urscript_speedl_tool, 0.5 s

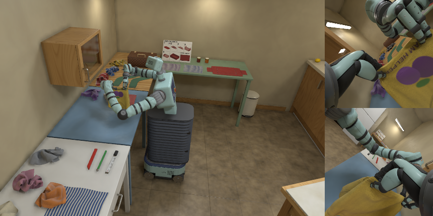R -287 984 1846, -3 96 -26, -14 -27 -95, 3, tips 13 22 104, 18 37 104, 3 38 105. L -412 981 1856, -1 89 46, 3 46 -88, 1, tips 12 -29 105, 18 -42 106, 3 -43 107. Base. Camera 1227, 3 54 84, 100 -5 0

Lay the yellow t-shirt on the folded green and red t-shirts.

speedl(in_tool([0.000, 0.008, 0.003, 0.01, 0.00, 0.00]), a=5) # right
rq_move(255) # right
set_thumb([0.000, 0.000, 0.000]) # right
set_index([0.000, 0.000, 0.000]) # right
set_middle([0.000, 0.000, 0.000]) # right
speedl(in_tool([-0.002, 0.008, -0.003, 0.01, 0.00, 0.00]), a=5) # left
rq_move(255) # left
set_thumb([0.000, 0.000, 0.000]) # left
set_index([0.000, 0.000, 0.000]) # left
set_middle([0.000, 0.000, 0.000]) # left
set_base([-0.002, -0.031, -0.001])
